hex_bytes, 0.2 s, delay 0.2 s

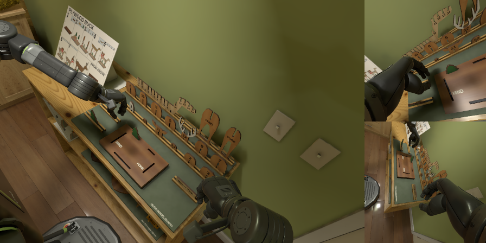R 136 546 191, -1 100 0, -20 -1 98, 14, tips 15 32 125, 24 61 126, 6 61 125, -10 40 66, -21 39 59. L -162 700 594, 2 100 -4, -59 -2 -81, 14, tips 15 -32 125, 24 -62 126, 6 -61 126, -10 -40 66, -21 -39 60. Base. Camera 1703, 11 76 64, 99 -14 0

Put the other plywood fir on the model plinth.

8007F8800800800800DB98008008008008008008008008008008008008008008006198968308147E3881D90800800800800800800800800800800800800800800800800800800
